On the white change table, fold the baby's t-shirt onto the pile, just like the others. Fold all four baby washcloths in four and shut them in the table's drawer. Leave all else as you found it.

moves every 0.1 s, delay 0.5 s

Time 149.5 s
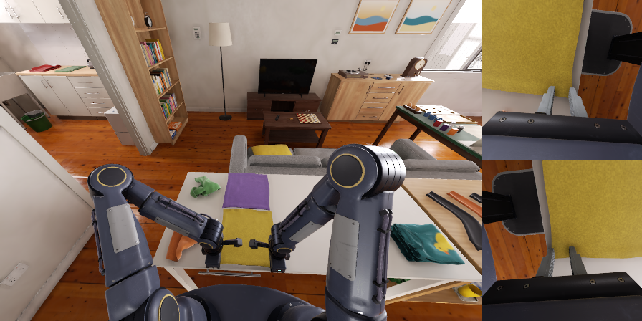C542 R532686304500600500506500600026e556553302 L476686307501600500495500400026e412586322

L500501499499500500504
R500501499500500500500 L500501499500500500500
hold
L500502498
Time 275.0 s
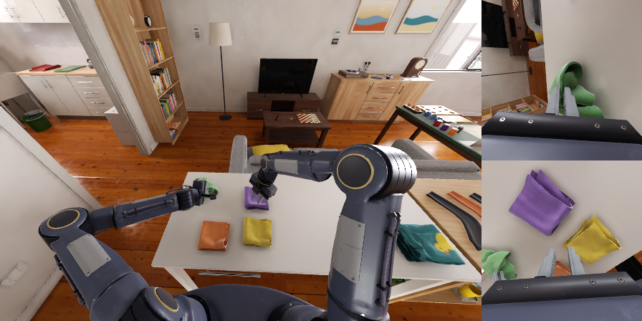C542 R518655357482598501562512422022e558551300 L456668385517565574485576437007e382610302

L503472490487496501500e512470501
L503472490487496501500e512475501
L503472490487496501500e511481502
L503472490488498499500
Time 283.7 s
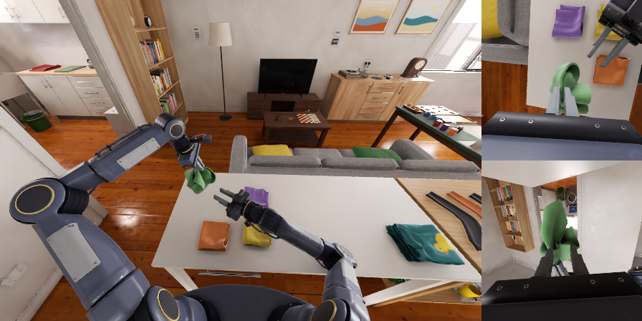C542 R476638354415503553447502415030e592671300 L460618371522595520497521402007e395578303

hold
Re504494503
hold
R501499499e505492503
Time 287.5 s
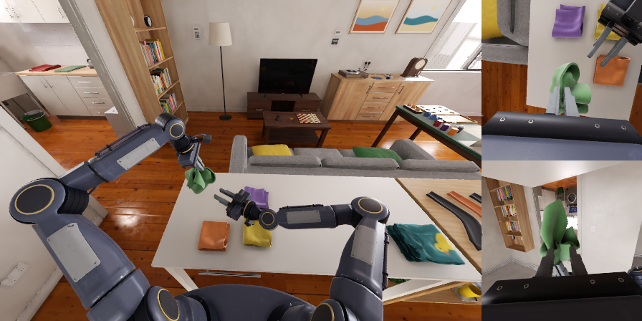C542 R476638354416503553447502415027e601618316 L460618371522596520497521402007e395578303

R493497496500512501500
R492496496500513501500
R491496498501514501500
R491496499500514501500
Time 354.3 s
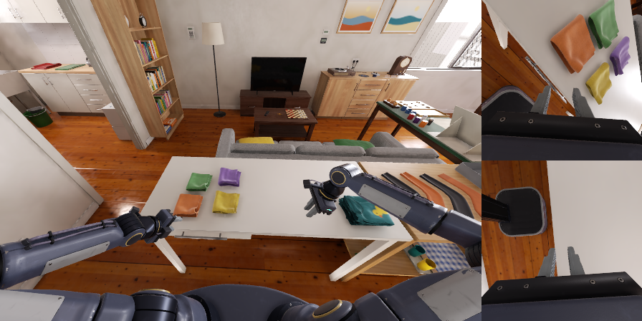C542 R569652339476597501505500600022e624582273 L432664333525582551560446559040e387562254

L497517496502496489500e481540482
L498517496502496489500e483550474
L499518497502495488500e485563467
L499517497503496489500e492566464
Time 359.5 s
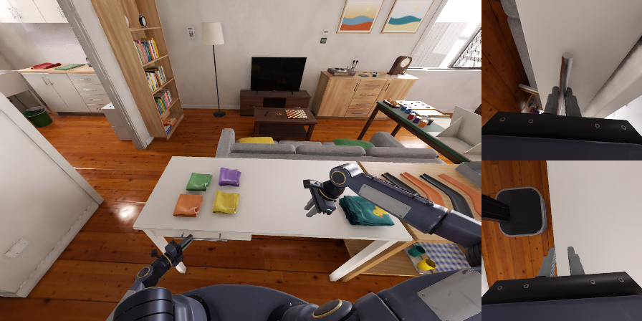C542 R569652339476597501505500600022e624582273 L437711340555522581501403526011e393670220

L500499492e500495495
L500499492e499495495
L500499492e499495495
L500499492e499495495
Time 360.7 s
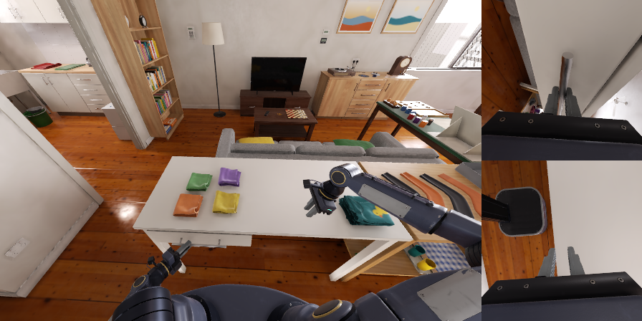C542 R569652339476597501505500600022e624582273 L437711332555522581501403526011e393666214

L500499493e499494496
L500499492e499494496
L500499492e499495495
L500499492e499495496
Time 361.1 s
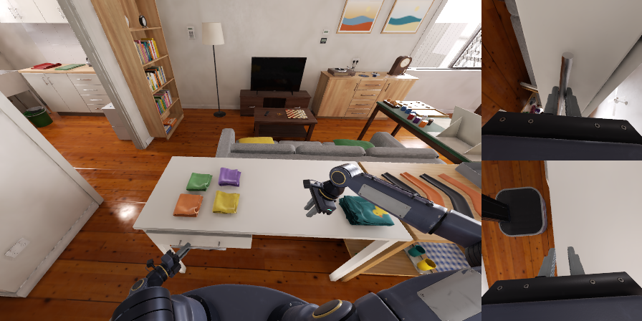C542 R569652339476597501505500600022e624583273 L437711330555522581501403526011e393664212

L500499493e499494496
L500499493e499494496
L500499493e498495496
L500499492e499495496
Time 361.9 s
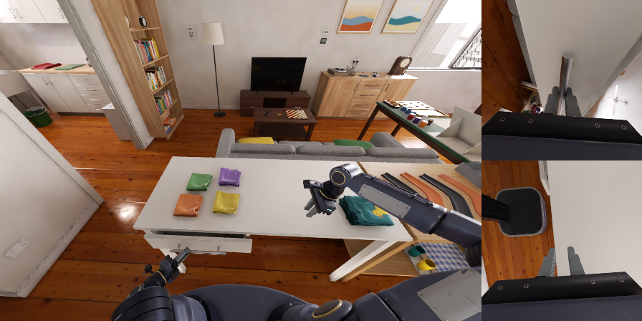C542 R569652339476597501505500600022e624583273 L437711325555522581501403525011e394661209

L500499493e499495496
L500499493e499495496
L500499493e499494496
L500499492e498493497
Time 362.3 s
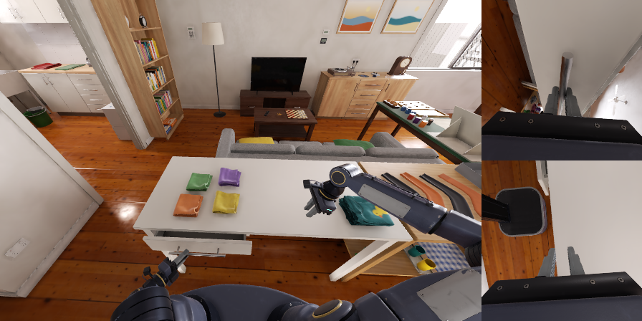C542 R569652339476597501505500600022e624583273 L437711322555522581501403525011e394659207

L500499492e496491498
L500499493e494491499
L500499493e494491500
L500499493e494491500
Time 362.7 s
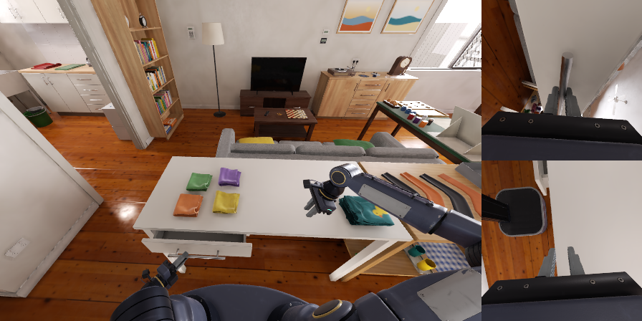C542 R569652339476597501505500600022e624582273 L436711320555522581501403526011e394658206

L500499493e495492500
L500499493e495492500
L500499492e495491500
L500499492e495491500
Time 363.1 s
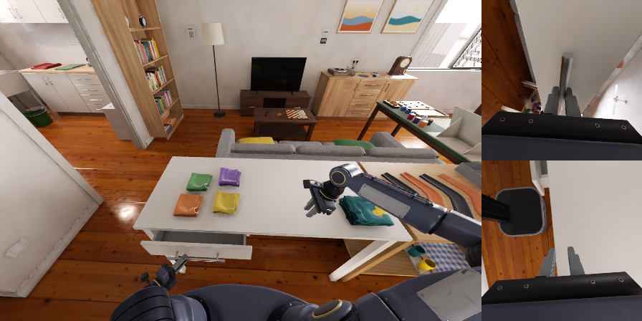C542 R569652339476597501505500600022e624582273 L436711317554522581501403525011e393655205

L500499493e495492501
L500499493e494492502
L500499493e495492501
L500499493e495492501
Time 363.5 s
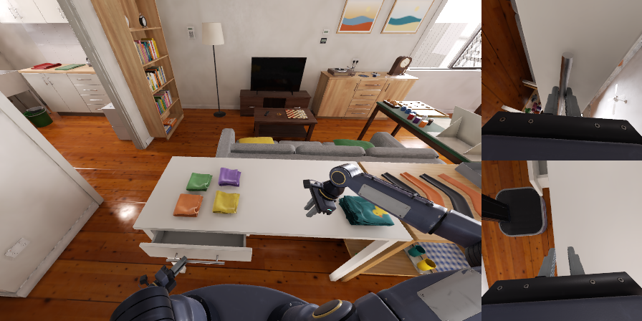C542 R569652339476597501505500600022e624583273 L436711314554522581501403525011e391652205

L500499493e495492501
L499499493e495491500
L499499492e496492500
L499499492e496492500
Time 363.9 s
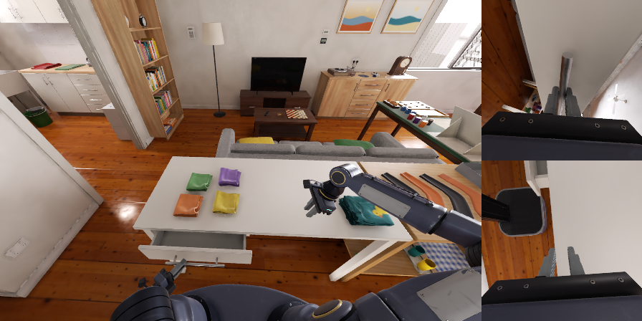C542 R569652339476597501505500600022e624583273 L436711312554522581501403525011e390650204

L499499493e495491501
L499499493e495491501
L499499493e495492502
L499499492e496492501
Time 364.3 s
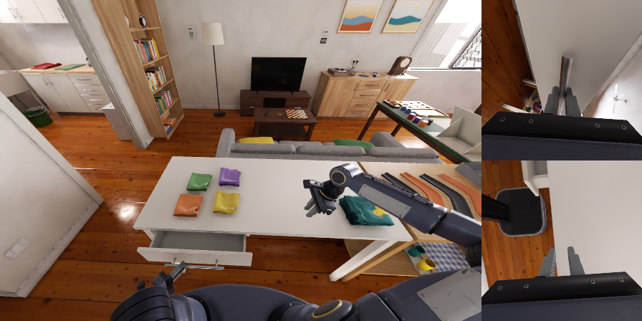C542 R569652339476597501505500600022e624583273 L436711310554522581501403525011e389647204

L499499492e496492501
L499499492e496492501
L499499493e495492502
L499499493e495492502
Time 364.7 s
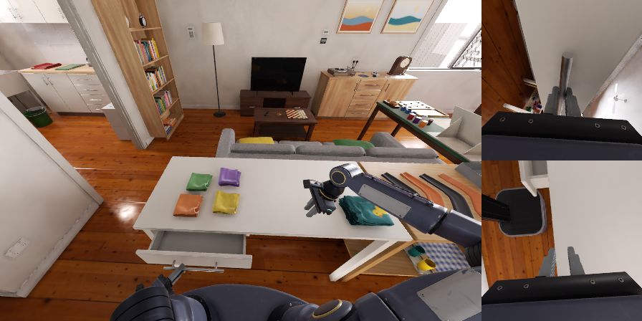C542 R569652339476597501505500600022e624582273 L436711307554522581501403525011e388645204

L499499493e496493502
L499499492e496492501
L499499492e496492502
L499499493e495492503
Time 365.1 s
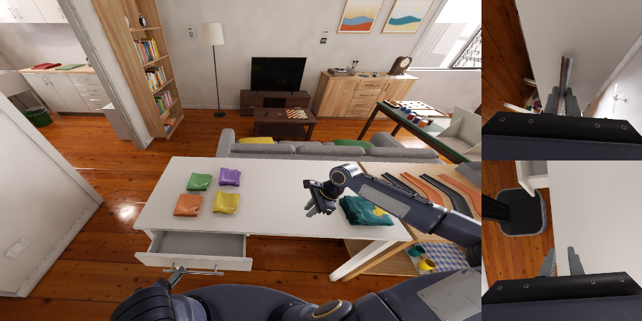C542 R569652339476597501505500600022e624583273 L436711305554522581501403525011e387643204

L499499493e496493502
L499499492e497493501
L499499492e497492500
L499499493e496493502
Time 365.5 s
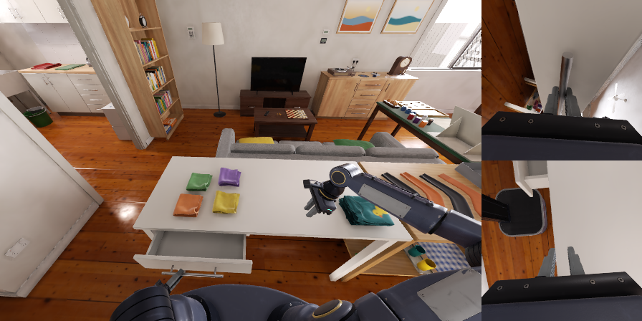C542 R569652339476597501505500600022e624582273 L436711302554522581501403525011e386640204

L499499493e496493502
L499499492e496492502
L499499492e496492502
L499499493e497493501
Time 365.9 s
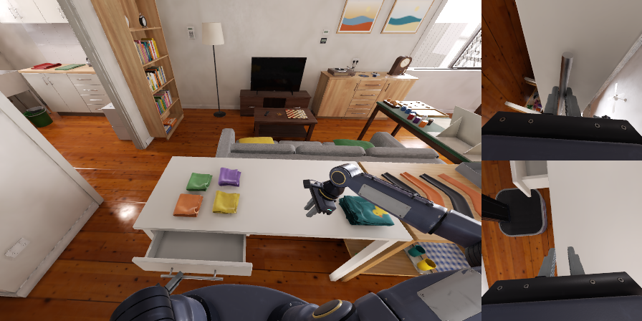C542 R569652339476597501505500600022e624583273 L435711300554522581501403525011e386639204

L499499493e497493501
L499499492e496493503
L499499492e496493503
L499499493e497494502
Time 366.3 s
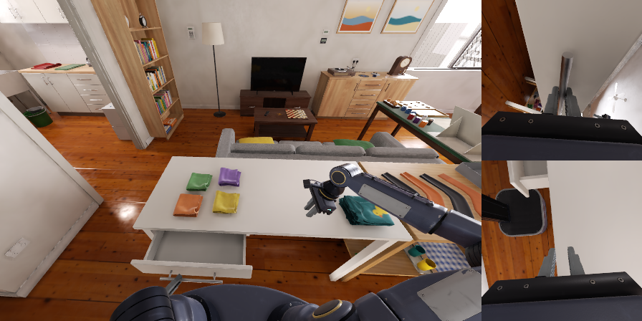C542 R569652339476597501505500600022e624582273 L435711297554522581501403525011e385637204

L499499493e497494502
L499499492e496493503
L499499492e496493503
L499499493e497494502
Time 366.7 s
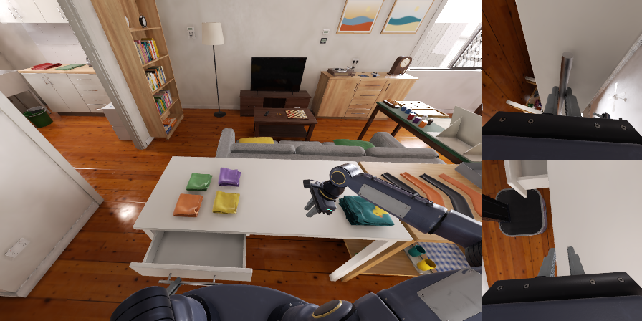C542 R569652339476597501505500600022e624582273 L435711295554522581501403525011e384635205

L499499493e498494501
L499499492e498494501
L499499492e497494502
L499499493e497494502
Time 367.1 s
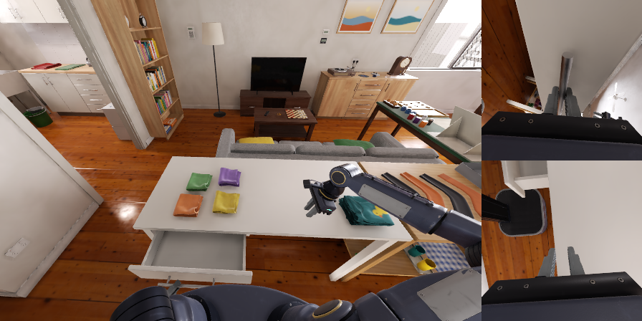C542 R569652339476597501505500600022e624583273 L435711292554522581501403525011e384633205

L499499493e498494501
L499499492e498495502
L499499492e496494504
hold
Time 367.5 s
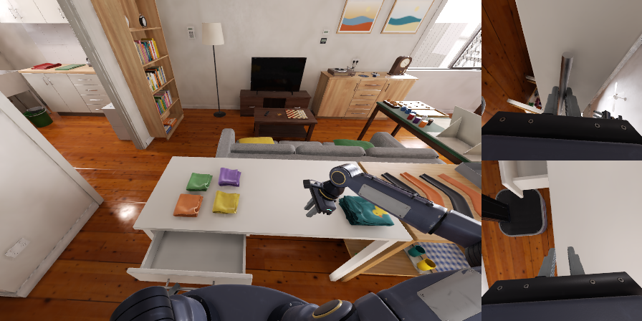C542 R569652339476597501505500600022e624583273 L435711290554522581501403525011e384632205

hold
hold
L499499498500501500522
hold
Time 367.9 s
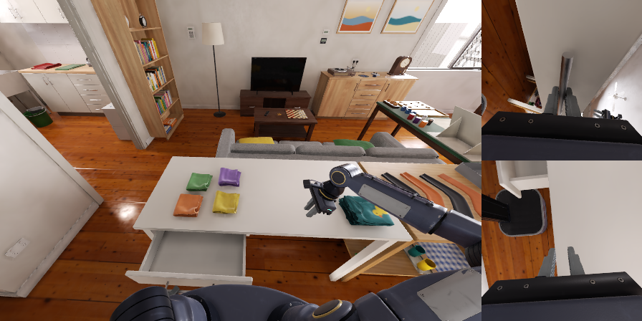C542 R569652339476597501505500600022e624583273 L435711287554522581501403525011e383631205

hold
hold
hold
hold
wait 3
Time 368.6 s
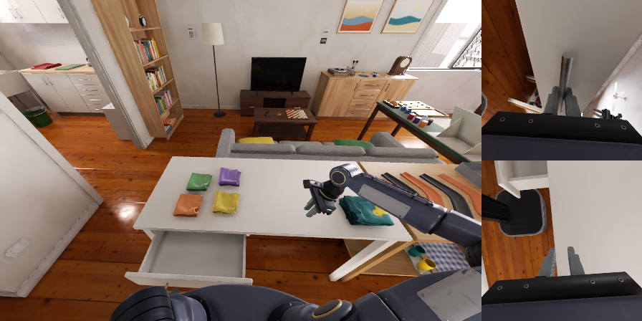C542 R569652340476597501505500600022e624583273 L435711287554522581501403525024e383630205

hold
L501500500
hold
L501500500
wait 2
L493497489500499500503e498490500
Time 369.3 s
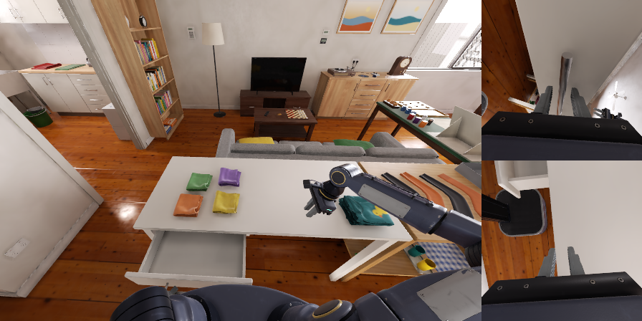C542 R569652340476597501505500600022e624583273 L435711287555522581502403525033e383630206

L486492479499499500508e495477502
L483483482496500500500e487463514
L484473492493501500513e481451528
L485462500489502500500e480435543
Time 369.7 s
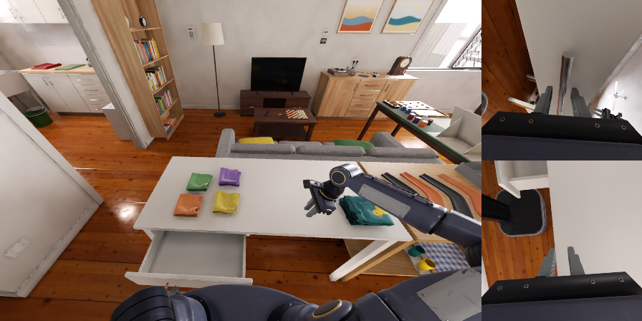C542 R569652340476597501505500600022e624583273 L435711287555522581502403525033e383630206

L488455505487502500508e487427552
L492456509488501502500e496427555
L496462511489501505505e510435542
L499465516490500508500e520439531
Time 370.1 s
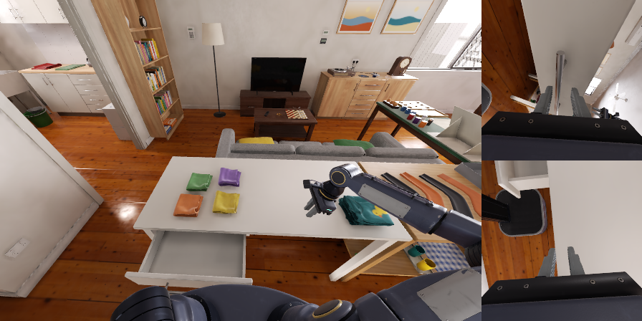C541 R569652340476597501505500600022e624582273 L427702280555529578502406533046e378615212

L501469522491499510504
L501471527491499512500
L501474530491499513504
L501479531492499512500
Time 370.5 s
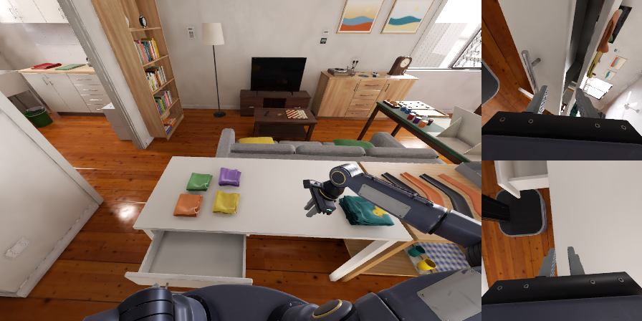C542 R569652339476597501505500600022e624582273 L424685283555544571507413549056e377583233

L501485530492500512500
L501489528493503512500
L502493526495506511503
L502496524496509510500
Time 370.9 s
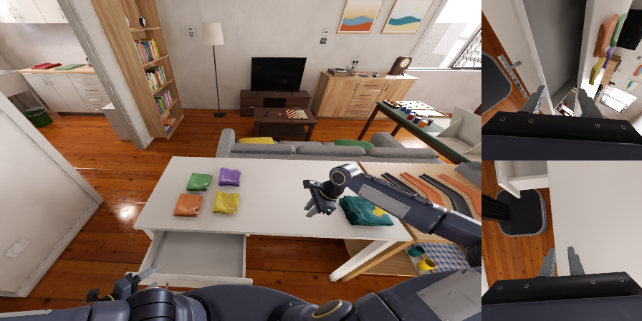C542 R569652339476597501505500600022e624583273 L424672297542565563522425563064e391559246

L502496524497511510500
L501496524497511510500
L502497524496511510503
L501497524496511510500
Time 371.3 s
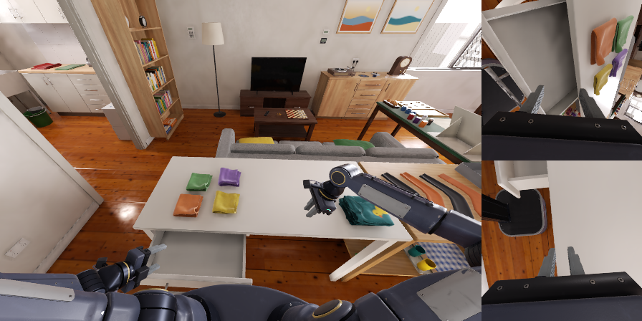C542 R569652339476597501505500600022e623583273 L425668308534577554536436568067e404548255

L501497524496511510500
L502497524497511510500
L502498524497511509504
L502498524496511509500
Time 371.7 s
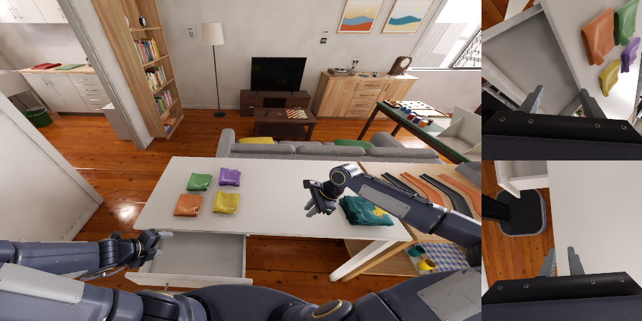C542 R569652339476597501505500600022e624583273 L427667320529585543559448562070e407546261

L502498525496511510500
L502499525496511511500
L501500525496511510500
L502500526496512509500
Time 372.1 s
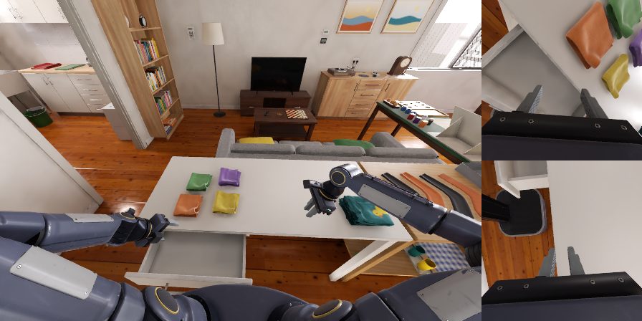C542 R569652339476597501505500600022e623582273 L427666331523591534575461553074e411545270

L502500526495512508500
L503501528494513506500
L503502530494513505500
L503503531495513505500e503516529
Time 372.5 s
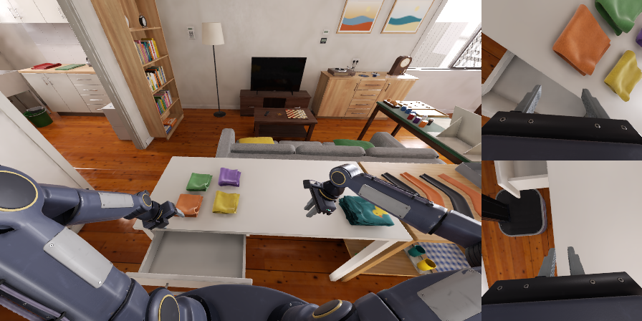C542 R569652339476597501505500600022e623582273 L428666343514596524588477541074e416546281

L503504530495513505500
L501505527494513505500
L502507524494514505500
L501510518495513504500
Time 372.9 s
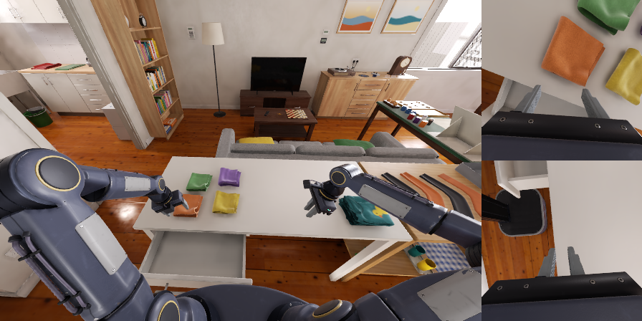C542 R569652339476597501505500600022e623582272 L429667356508599514596489524074e420550294

L500514512496511504500
L500521507498508502500
L500524503500504501500
L499517501500502500500
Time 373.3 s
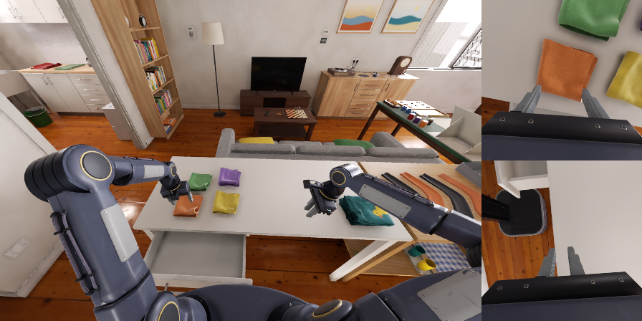C542 R569652339476597501505500600022e623582272 L430670367502600503600498505074e422557306

hold
L500499499
hold
hold
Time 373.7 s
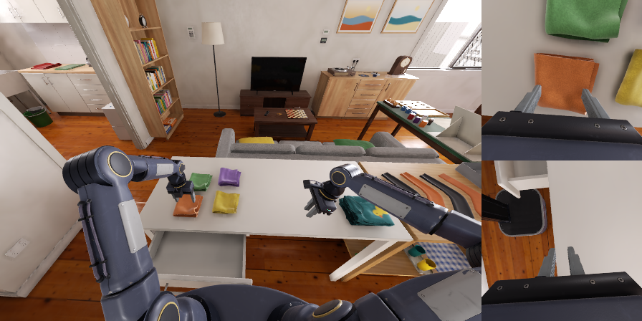C542 R569652339476597501505500600022e623582272 L430679370499600500600501494074e424565314

hold
hold
L499499499
hold
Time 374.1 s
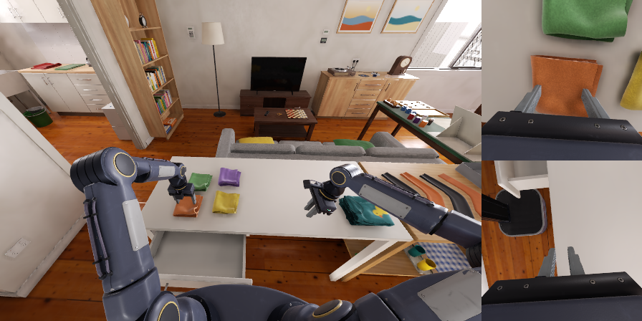C542 R569652339476597501505500600022e623582272 L430679371500600500600500494074e424565315

hold
hold
L500503498
L501506498
L501508499
L501508499
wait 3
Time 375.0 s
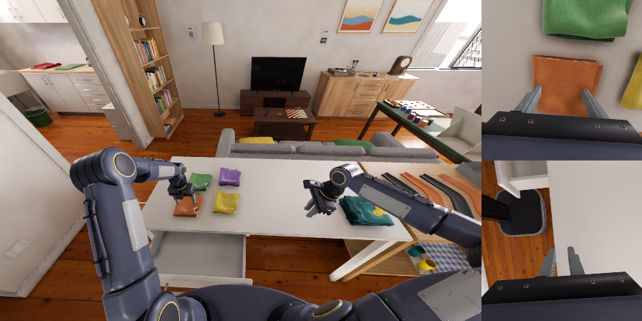C542 R569652339476597501505500600022e623582272 L430680370500600500600500494074e424566315

L500500499
L500501499
L500502499
hold
